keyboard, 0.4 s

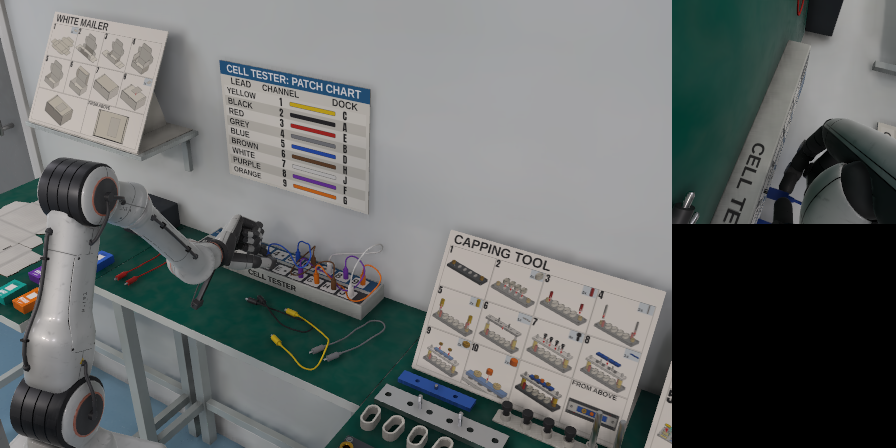R -165 915 1472, 84 40 37, -40 -2 92, 0, tips 24 53 154, 27 80 156, 9 64 89, -14 62 79, -31 60 72. Base. Camera 983, 0 49 87, 100 1 0

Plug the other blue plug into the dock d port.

> f8 s1
